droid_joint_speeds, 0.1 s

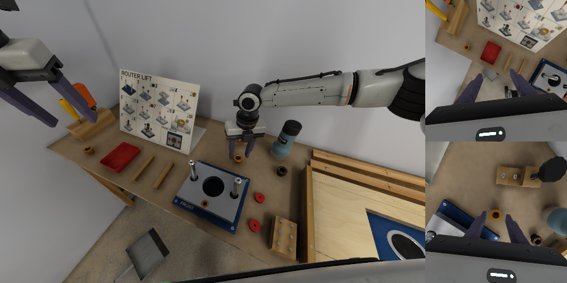R joints 100 30 -115 91 99 -70 57, 495 -153 51, 0 0 -100, 1 -100 0, 56. L joints 130 58 -108 104 104 -94 48, 464 310 296, 21 3 -98, 9 -100 -1, 80. Torso joints 385. Base. Head -6 47. Camera 149 -8 514, 68 -7 -73, -10 -99 0

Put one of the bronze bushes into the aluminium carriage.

[-0.09, 0.00, -0.02, -0.02, -0.08, 0.07, 0.01, 0.56, 0.00, 0.00, 0.00, 0.00, 0.00, 0.00, 0.00, 0.37, 0.000, 0.000, 0.000, 0.00, 0.00, 0.00]
